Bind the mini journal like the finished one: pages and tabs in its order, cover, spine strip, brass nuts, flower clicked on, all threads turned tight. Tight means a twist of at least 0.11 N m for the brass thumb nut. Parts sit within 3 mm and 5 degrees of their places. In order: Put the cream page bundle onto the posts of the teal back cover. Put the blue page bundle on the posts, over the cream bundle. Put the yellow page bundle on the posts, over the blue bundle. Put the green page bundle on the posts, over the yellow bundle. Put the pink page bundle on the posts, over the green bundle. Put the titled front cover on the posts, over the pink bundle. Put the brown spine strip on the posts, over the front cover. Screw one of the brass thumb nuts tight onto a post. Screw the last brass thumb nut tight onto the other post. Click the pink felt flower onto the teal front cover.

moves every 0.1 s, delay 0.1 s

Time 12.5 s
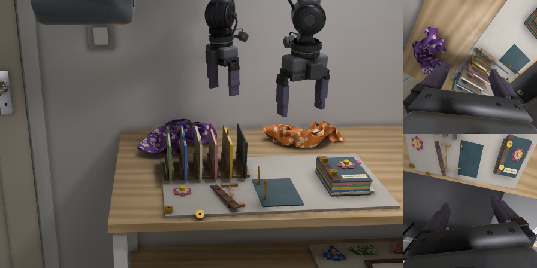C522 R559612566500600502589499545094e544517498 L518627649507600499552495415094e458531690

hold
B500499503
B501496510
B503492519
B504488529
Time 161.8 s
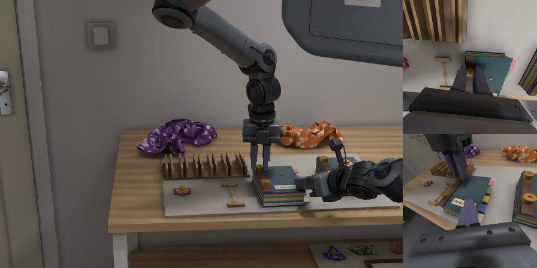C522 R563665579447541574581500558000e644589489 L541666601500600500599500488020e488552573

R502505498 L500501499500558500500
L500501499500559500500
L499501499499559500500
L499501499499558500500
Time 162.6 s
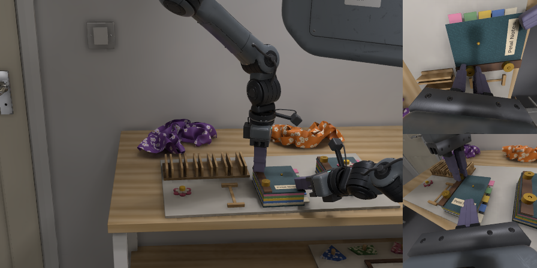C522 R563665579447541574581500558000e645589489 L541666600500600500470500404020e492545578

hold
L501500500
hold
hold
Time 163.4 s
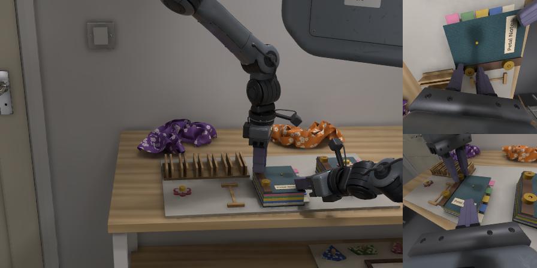C522 R563665579447541574581501558000e645589489 L541666600500600500485500401031e492545578

L499501500500442500500
L500500500500441500500
L500500499500441500500
L500500499500442500500
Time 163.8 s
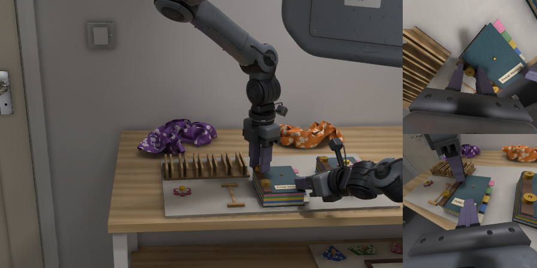C522 R563665579447541574581500558000e645589489 L541666600500600500567500426031e489549575

L500501499500442500500
L500501500500441500500
L500500499500441500500
L500500499500442500500
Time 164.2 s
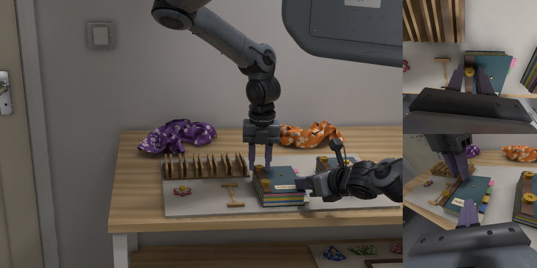C522 R563665579447541574581500558000e645589489 L541666600500600500600500506031e488553572

L500501499500442500500e499506496
L500501500500442500500
L501500501500442500500
L500500499500442500500
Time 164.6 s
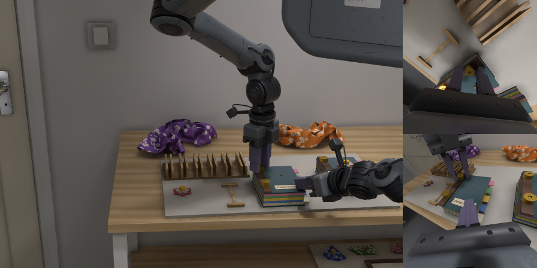C522 R563665579447541574581501558000e645589489 L541666601500600501559499581031e487556570

L500500499500442500500
L500500499500442500500
L501501499500442500500
L501501499500441500500
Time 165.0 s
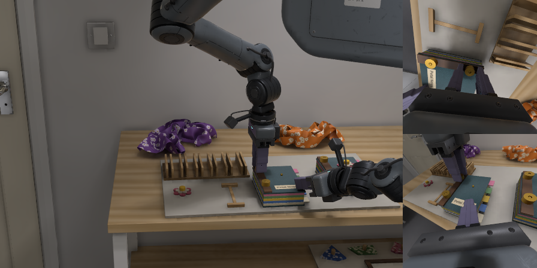C522 R563665579447541574581500558000e645589489 L541666600500600501475499597031e486560566

L500500499500441500500e501507494
L500500500500442500500
L500501500500442500500
L500501499500442500500
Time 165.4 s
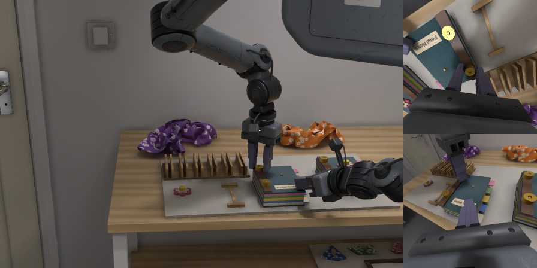C522 R563665579447541574581500558000e645589489 L541666600499600500409499541031e486563563

L500500499500446500469
L500500499500466500500
L500500499500488500500
L500500500
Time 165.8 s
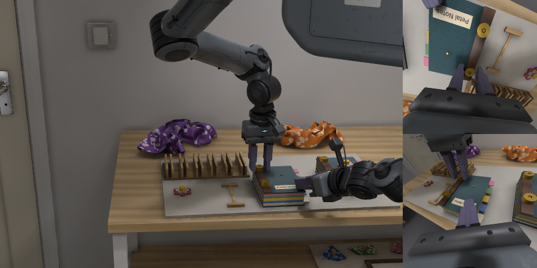C522 R563665579447541574581501558000e645589489 L541666600499600500402499479022e487568560

hold
hold
L500500500500505500500
L500500500500525500500
L500500500500546500500
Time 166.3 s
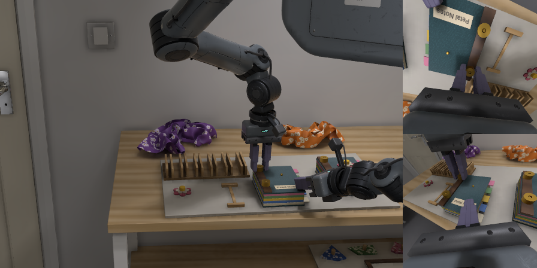C522 R563665579447541574581501558000e645589489 L541666600499600500402499482021e487567560

L500500500500556500500
L501500500500558500500e499488511
L501500500500558500500
L501500500500558500500
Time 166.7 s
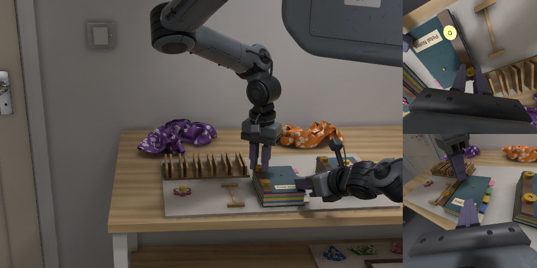C522 R563665579447541574581501558000e645589489 L541666600499600501417499556021e486563563

L501500500499559500500
L501500500499559500500
L501500499500558499500
L501500499500558499500
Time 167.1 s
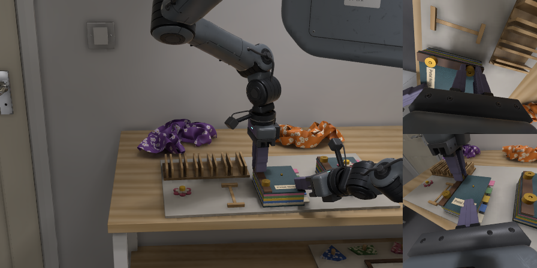C522 R563665579447541574581500558000e645589489 L541666600499600500492500600021e486559567

L501500499500558500500
L501500499500558500500
L501500499500559500500e503489509
L501500499500559500500
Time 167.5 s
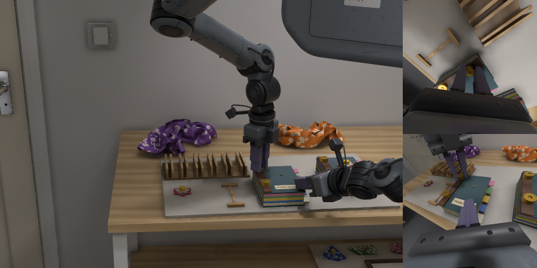C522 R563665579447541574581500558000e645589489 L541666601500600500572500570021e487556569

L501500499500558500500
L501500499500558500500
L500500499500559500500
L500500499499558500500
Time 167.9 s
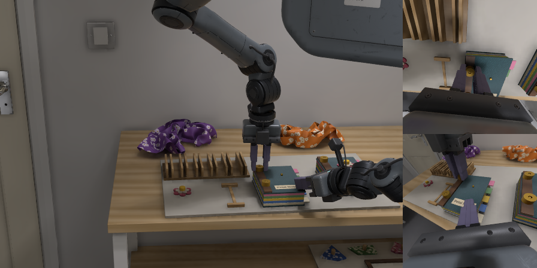C522 R563665579447541574581500558000e645589489 L541666601500600500599500488021e488552573

L500500499499558500500
L500500499500559500500
L500500499500559500500
L500500499500558500500
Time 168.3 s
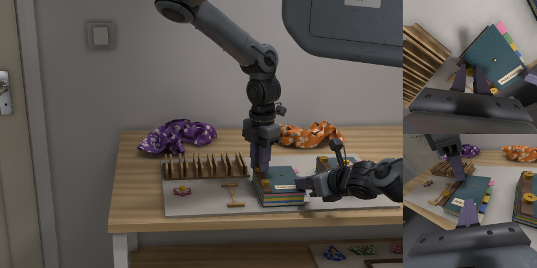C522 R563665579447541574581500558000e645589489 L541666600500600500553500415021e490549575

L500500499500558500500e506490508
L500500499500554500510
L500500499500533500500
L500500499500512500500
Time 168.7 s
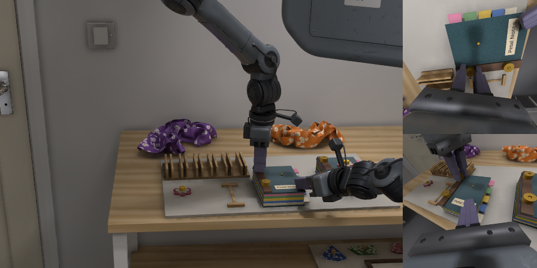C522 R563665579447541574581500558000e645589489 L541666600500600500470500405021e492545578

hold
hold
L500501500
hold
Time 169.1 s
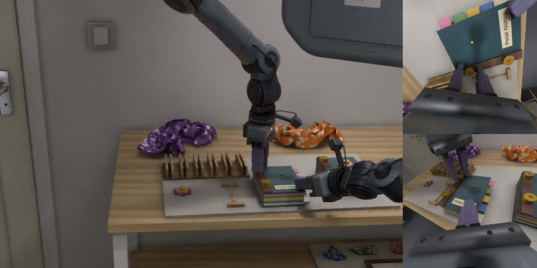C522 R563665579447541574581500558000e645589489 L541666600500600500460500408031e492545578

hold
hold
L500500499500475500500
L500500499500450500500
